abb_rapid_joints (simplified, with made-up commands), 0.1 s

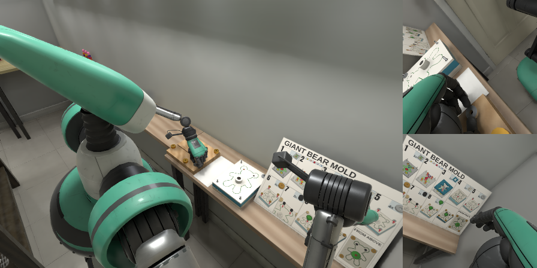R joints 2 66 46 128 79 -106 20, 338 -400 369, 0 0 -100, 100 0 0, 96, tips 15 -12 123, 21 106 124, 4 106 125, -13 107 122, -28 104 102. L joints 74 68 -100 105 114 -47 -71, 380 204 29, 0 0 -100, 0 100 0, 7, tips 17 -30 106, 18 -61 108, 6 -43 71, -10 -40 63, -21 -39 57. Torso joints 347. Base. Camera -12 -479 810, 42 68 -60, 83 -55 -3
T_ROB_R: MoveAbsJ [1.8,65.9,46.2,127.9,78.5,-106.3,20.0], v10, fine, tool0;
T_ROB_R: g_MoveTo 96.0;
T_ROB_R: Set_thumb [14.9,-12.0,123.1];
T_ROB_R: Set_index [21.1,105.6,124.2];
T_ROB_R: Set_middle [3.9,106.3,125.3];
T_ROB_R: Set_ring [-12.6,106.7,121.6];
T_ROB_R: Set_little [-28.2,104.4,102.2];
T_ROB_L: MoveAbsJ [74.2,67.8,-100.0,104.8,114.1,-47.1,-71.3], v10, fine, tool0;
T_ROB_L: g_MoveTo 7.2;
T_ROB_L: Set_thumb [17.4,-29.9,106.4];
T_ROB_L: Set_index [17.9,-61.0,107.9];
T_ROB_L: Set_middle [6.3,-43.4,71.0];
T_ROB_L: Set_ring [-10.2,-40.1,63.2];
T_ROB_L: Set_little [-21.3,-39.3,57.0];
Set_torso [346.7];
Set_base [0.0,0.0,0.0];

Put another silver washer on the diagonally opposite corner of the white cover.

T_ROB_R: MoveAbsJ [1.8,65.9,46.2,127.8,78.5,-106.3,19.9], v10, fine, tool0;
T_ROB_L: MoveAbsJ [76.9,68.1,-98.5,108.1,112.6,-49.2,-65.9], v150, fine, tool0;
T_ROB_L: g_MoveTo 3.9;
T_ROB_L: Set_thumb [17.3,-31.8,105.0];
T_ROB_L: Set_index [17.9,-57.8,106.4];
T_ROB_L: Set_middle [6.3,-43.4,68.6];
T_ROB_L: Set_ring [-10.2,-41.2,61.0];
T_ROB_L: Set_little [-21.3,-40.3,55.0];
